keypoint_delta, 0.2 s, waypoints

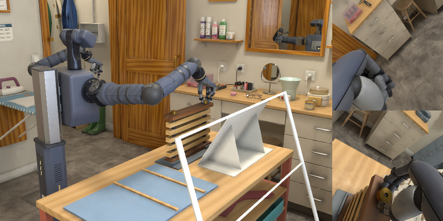R 198 431 1783, 0 100 0, 74 0 67, 21, tips 15 29 124, 24 65 125, 6 64 125, -9 40 59, -21 40 53. L -461 413 2411, 3 100 2, -78 3 -62, 0, tips 21 -44 80, 17 -47 124, 6 -44 74, -10 -40 66, -22 -39 60. Base. Camera 687, 0 26 97, 100 0 0

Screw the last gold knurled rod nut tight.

R500499500504500522494500482t502513496i499495498m500494497r500501498l500500499 L500500500t500500500i499499500m500501501r500500500l500500500 B500500500
